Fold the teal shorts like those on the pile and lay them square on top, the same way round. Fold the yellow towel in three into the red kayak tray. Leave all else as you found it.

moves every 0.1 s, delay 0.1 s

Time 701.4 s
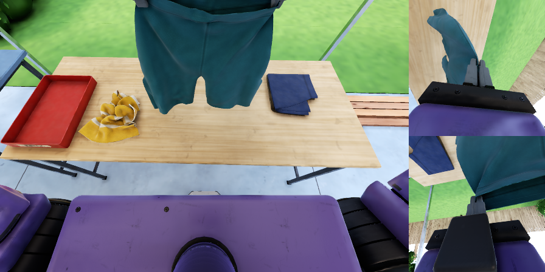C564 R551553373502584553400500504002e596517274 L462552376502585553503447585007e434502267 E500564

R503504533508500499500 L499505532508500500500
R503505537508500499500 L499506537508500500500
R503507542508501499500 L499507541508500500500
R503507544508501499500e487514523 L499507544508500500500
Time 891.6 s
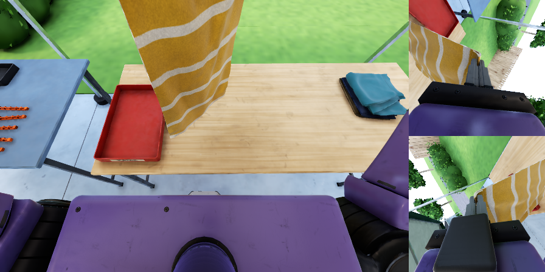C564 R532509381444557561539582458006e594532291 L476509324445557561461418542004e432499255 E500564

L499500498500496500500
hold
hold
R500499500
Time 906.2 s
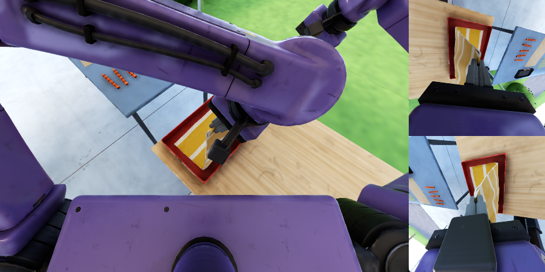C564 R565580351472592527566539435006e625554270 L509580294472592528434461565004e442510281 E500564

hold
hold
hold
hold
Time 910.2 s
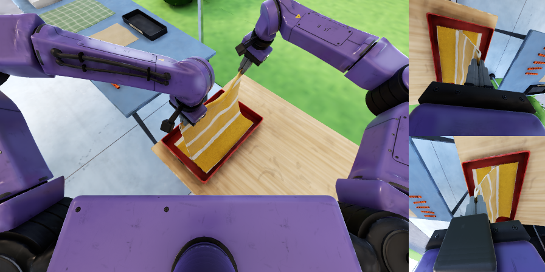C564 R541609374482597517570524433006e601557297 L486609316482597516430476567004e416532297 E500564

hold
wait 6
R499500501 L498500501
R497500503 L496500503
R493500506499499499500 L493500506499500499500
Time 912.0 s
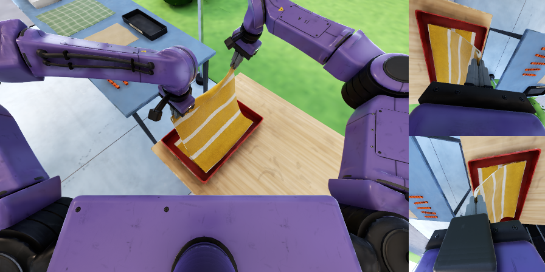C564 R533609382484598515571522433006e590557303 L478609323484598515429478567004e408536296 E500564

R492500507500500499500 L492500507499500499500
R496500504
hold
R500500501
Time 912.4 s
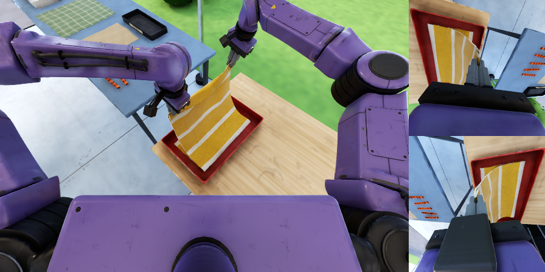C564 R531610384485598514572521433006e585557305 L476610326485598514429479567004e406537295 E500564

hold
hold
hold
hold
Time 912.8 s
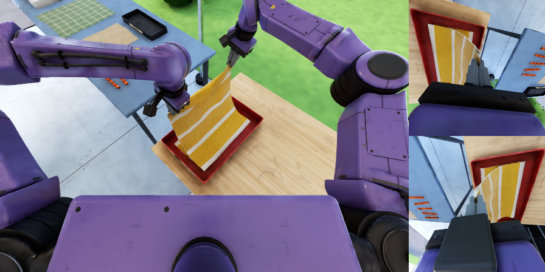C564 R531610384485598515571521433006e584557305 L476610326484598514429479567004e405537295 E500564

hold
hold
hold
hold
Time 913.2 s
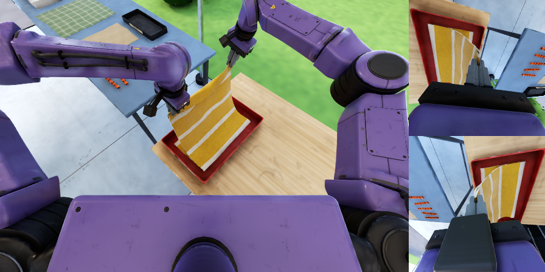C564 R531610384485598515572521433006e584557305 L476610326484598514429479567004e405537295 E500564

hold
hold
hold
hold
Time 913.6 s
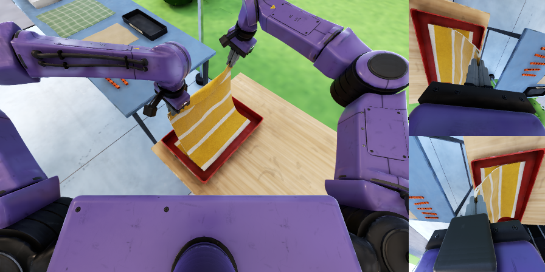C564 R531610384485598515572521433006e584557305 L476610326484598514429479567004e405537295 E500564

hold
hold
hold
hold
hold
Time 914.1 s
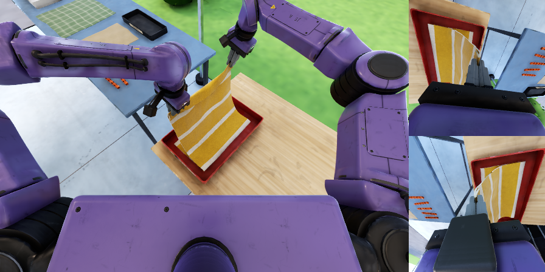C564 R531610384485598515572521433006e584557305 L476610326484598514429479567004e405537295 E500564

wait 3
R499502501499500499500 L499502501499500498500
R497504502498501498500 L497504502498500497500
R495508504497501497500 L495508504497500496500
R492510506496501496500 L492511506497500496500
R491513508496500496500 L491513508497500496500
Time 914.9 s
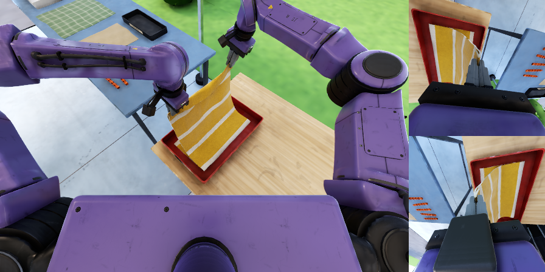C564 R530611385487598513571518432006e580558307 L475611327487598512428482568004e403540295 E500564

R490513508496500496500 L490513508497500496500
R492511507497500496500 L492511506497500496500
R494508504497500497500 L494508505497500496500
R497505502498500497500
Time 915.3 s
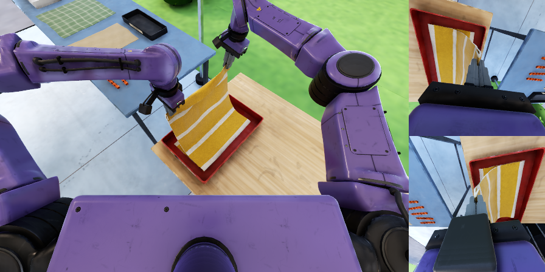C564 R527615387490599508572513432006e572559308 L472615329490599509428487568004e401543295 E500564

L499502501
hold
hold
hold
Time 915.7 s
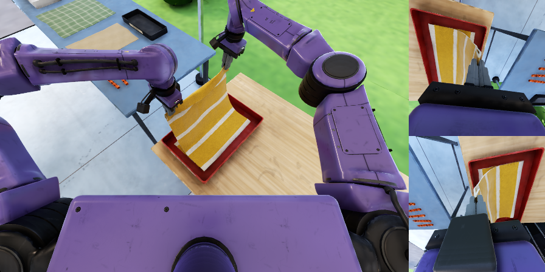C564 R527616388493600507572510432006e568560309 L471616330493599508428489568004e399544294 E500564

hold
L500500500
R500503500e502505500 L500503500e499507501
R500511500e502513500 L500511500e499514501
R500521500e502521500 L500521500e499522501
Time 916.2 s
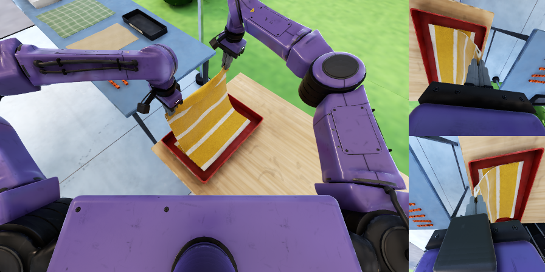C564 R526616388493600507572510432006e568561309 L472616330493599508428489568004e399545295 E500564

R500530500e501527500 L500530500e500527501
R500532500e501529500 L500531500e500529500
R500531500e501530500 L500531500e500530500
R500529500e501529500 L500529500e500529500
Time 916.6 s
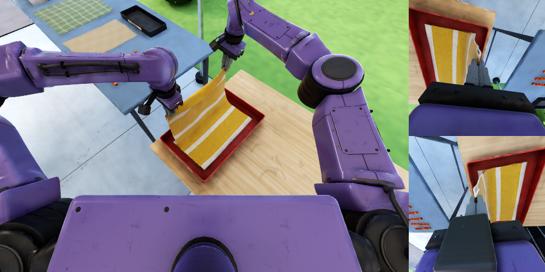C564 R526618388493600507572510432006e568560309 L471618330492599508428489568004e399545295 E500564

R500525500e501526500 L500526499e500527500
R500519500e500522500 L500519499e499523499
R500511500e500514499 Le499516498
L500504500
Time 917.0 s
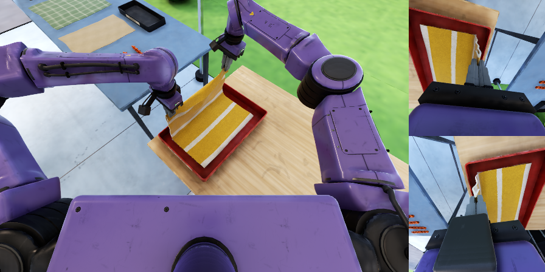C564 R526618388493600507572510432006e568561309 L471618329493599508428489568004e399545295 E500564

L500501500
hold
hold
hold
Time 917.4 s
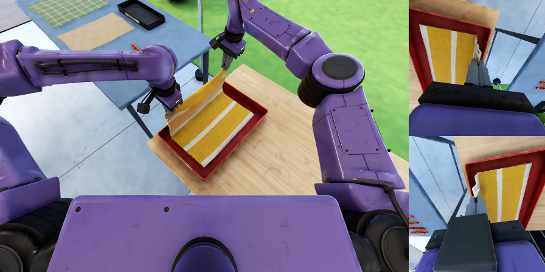C564 R527616388493600507572510432006e568561309 L471616330493599508428489568004e399545295 E500564

hold
R501502498 L502502498498500498500
R503504497499500499500 L504504496
R506508494498500498500 L506508494497500497500
R509511492497500497500 L508511493496500497500
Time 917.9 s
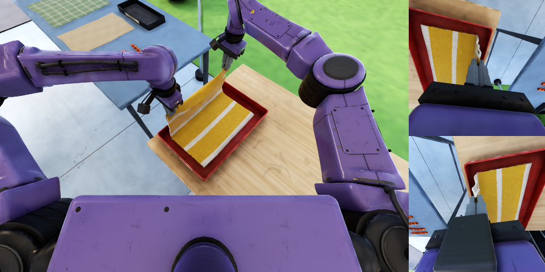C564 R527617387493600506572509432006e569561309 L472617329494600507428491568004e399546295 E500564

R510514491497500497500 L510514491496500496500
R511515490497500497500 L511515491496500496500
R511516490496500496500 L512516489496500495500
R512516489495500495500 L512516489495500494500
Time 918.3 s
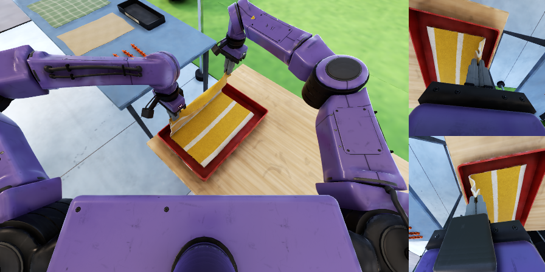C564 R530621385496600503573505431006e571562309 L475621326497600503427496569004e400548296 E500564

R513516488494500493500 L513516488494500493500
R513516487494500493500 L513516488494500493500
R514517487494500493500 L514517487494500493500e499516504
R515517486494500493500 L515517486494500493500e499517504
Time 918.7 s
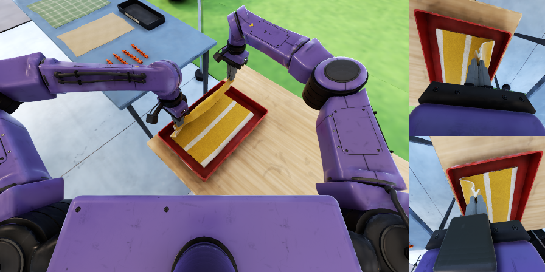C564 R534626381503600497573496431006e572563309 L479626323504600497428505569004e400551298 E500564

R515518486493500493500 L515517486494500493500e499519504
R514517486493500493500 L515517486493500493500
R513517487493500493500 L514517487493500493500
R512517488494500493500 L513517488493500493500
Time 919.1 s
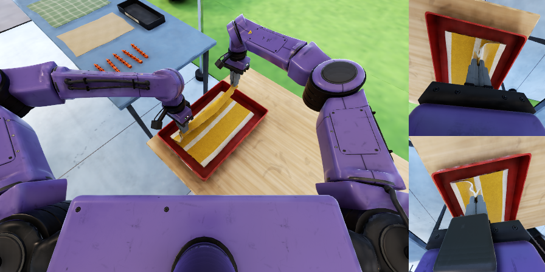C564 R538631377510599490572486432006e572564309 L483631318510599490428514568004e400556299 E500564

R513517488494500494500 L512517488494500493500
R512517488495500494500 L512517488495500493500
R513517488495500494500 L512517488495500494500
R512518489495500494500 L512518488495499494500
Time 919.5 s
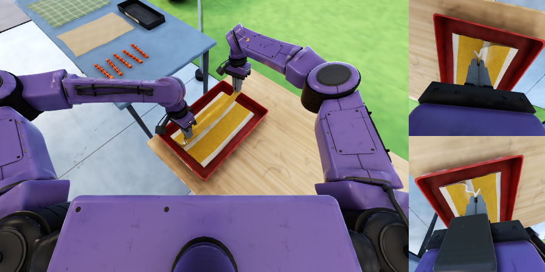C564 R542637373516597484571477433006e572566309 L487637315517597484430524567004e401560300 E500564

R512518489495500494500 L512518489495500494500
R511518490495500495500 L512518489495500494500
R510518490495500495500 L511517490495500494500
R510517490495500494500 L510516490495500494500e500519501
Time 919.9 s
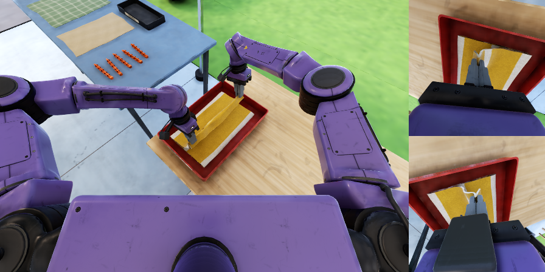C564 R546643369522595479569469434006e571568309 L491642311523595478431531565004e401565301 E500564

R509514491495500494500 L509514492494500494500
R508512492495500494500 L508512493495500494500
R506509494495500494500 L506509494495500494500
R505507496495500495500 L505507495495499494500
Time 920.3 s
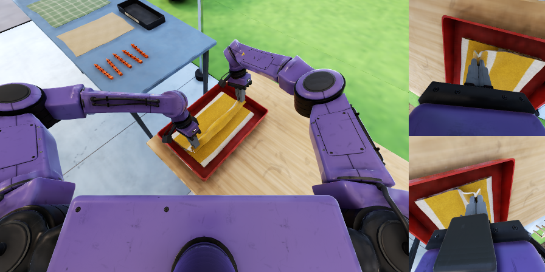C564 R548647367528592474567462436006e569571309 L494647309528592473433539563004e402570301 E500564

R503503497496500496500
hold
L501500500499500498500
hold
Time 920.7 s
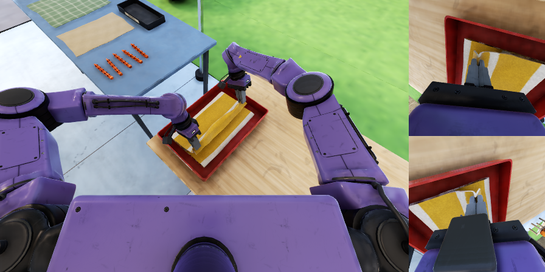C564 R549648366531590470565457438006e565573310 L495648308532590470434544561004e401573301 E500564

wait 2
R500500500
L500500499
R500502500 L500501499500500501500
R501504500 L500504499
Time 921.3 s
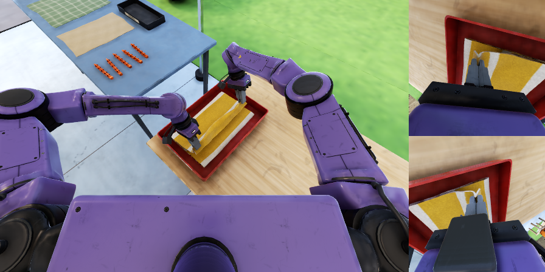C564 R549648366532590470565456438006e565573310 L495648308533590470435544561004e401573301 E500564

R501507499501500501500 L501507499
R502510499 L501511498500500501500
R502513498 L502513497
R503515498501500501500 L502515497501500501500
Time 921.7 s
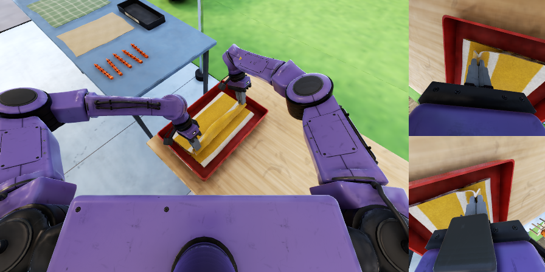C564 R550651366531590471566457438006e566574310 L495650307531590470434543562004e401573301 E500564

R503516497 L502516497
R503516497501500501500 L502516497501500501500e505509502
R503514497 L503514497501500501500e505509502
R503511498501500501500 L503511497501500501500
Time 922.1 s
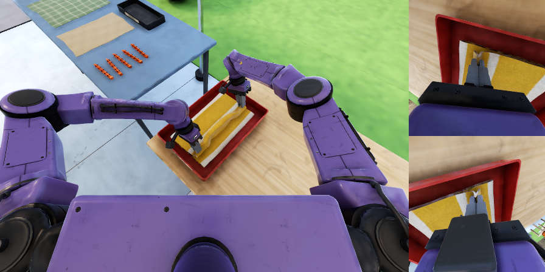C564 R551656365530591471566458437006e567576309 L495655306530591471434542562004e403575302 E500564

R503509498503500504500 L502509498504500504500
R502507499506500507500 L501506499507500507500
R502506499509500510500 L501505499509500509500
R502504499510500511500 L501504499510500511500
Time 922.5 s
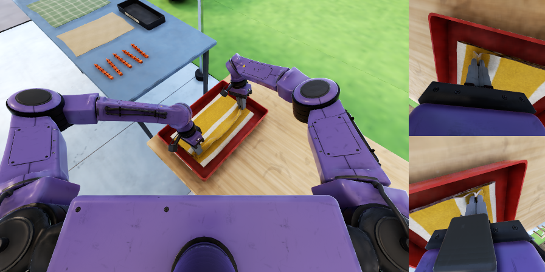C564 R552659364526593475568463436006e571577309 L496658306526593475432536564004e405576303 E500564

R501503499511500512500 L501504499510500511500
R500502499511500512500 L501504499511500512500
R500502499511500512500 L501503499511500512500e523489510
R501502499510500512500 L500502499511500512500
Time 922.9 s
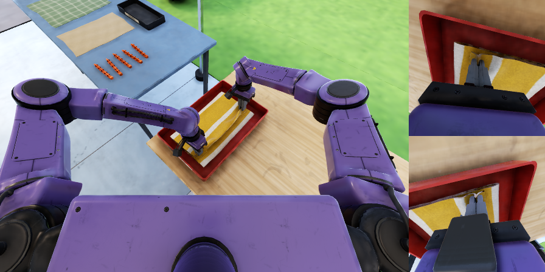C564 R552660364515598486571480433006e584575306 L496660306515598485429521567004e411572306 E500564

R500501500510500512500 L500501500511500512500
R499501501510500511500 L499501501511500512500
R499501501508500508500 L499501501508501509500
L499500501
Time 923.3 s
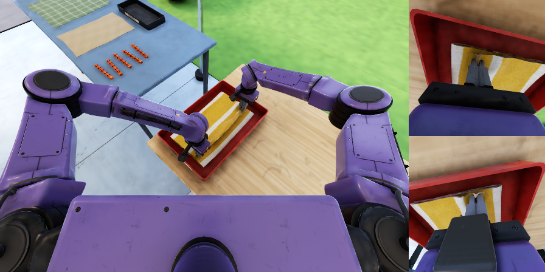C564 R551660364502600498573498431006e596576301 L496660306502600498427502569004e421567310 E500564

hold
L499500501501500501500
hold
L500500500
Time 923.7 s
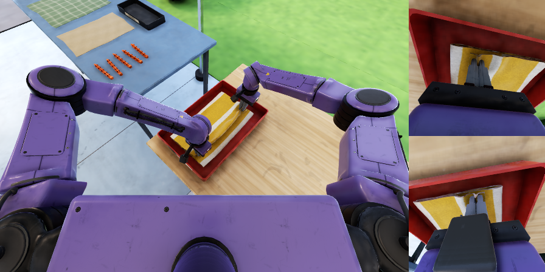C564 R552660364500600500573500431006e598576300 L496660306500600500428500569004e422566310 E500564

R500500500
hold
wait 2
R500501500 L500501500
hold
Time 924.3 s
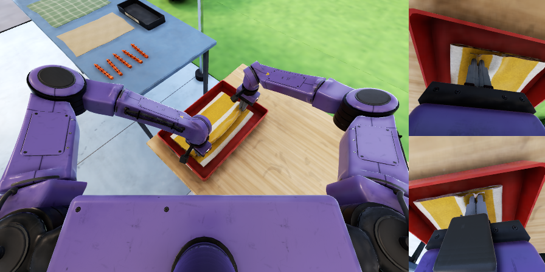C564 R551660364500600500573500431006e598576300 L496660306500600500428500569004e422566310 E500564

hold
L500500500
R500501500
L500500500
R500501500500500501505 L500500500500500500510
R501501499 L500501499500500500506
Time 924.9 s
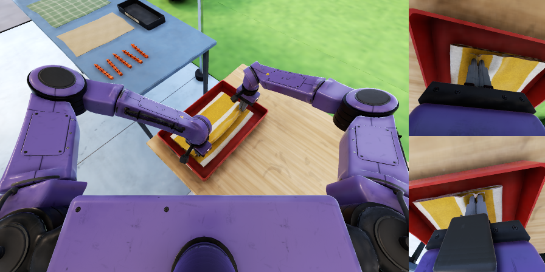C564 R552660364500600500573500431006e597577300 L496660306500600500428500569004e422566310 E500564

R502501499500500500504 L501500498
R503500498 L502500497500500500505
R503499498500500500504 L503500497500500500509
R504499497 L503500497
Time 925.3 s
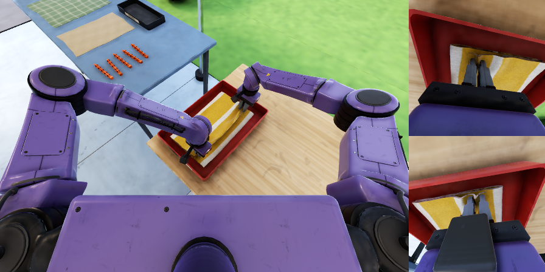C564 R552661364500600500573500431015e598577300 L496660305500600500428500569012e422566310 E500564

R504499497500500500505 L503501497500500500504
R504500497 L503501496
R504500498500500500504 L503500496500500500505
R503500497 L503500496
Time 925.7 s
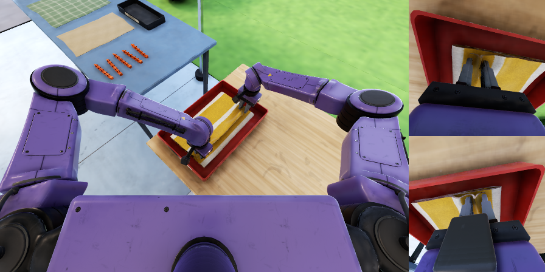C564 R553660363500600500573500431024e599576299 L497661304500600500428500569023e424566310 E500564

R503499497500500500504 L503500496500500500504
R503499497 L503499496
R504499498500500500505 L503499496500500500504
R504500498 L502499497
